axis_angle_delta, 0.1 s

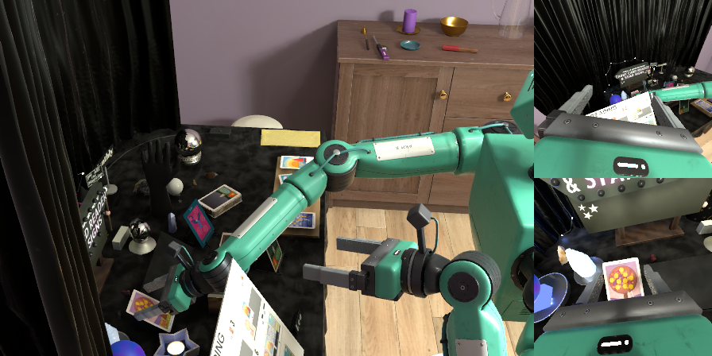R 884 83 813, 85 -1 -53, -1 -100 0, 75. L 492 338 1214, 90 -38 -22, -43 -86 -28, 110. Base. Camera 532 1035 1857, 6 -81 -58, -100 -8 0

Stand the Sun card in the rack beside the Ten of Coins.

right position: -0.7 -1.5 2.7; rotation: 0.12 0.99 0.00 1.0
left position: 0.0 0.0 0.0; rotation: 0.69 -0.72 -0.04 0.1
base: 0.0 0.0 0.0
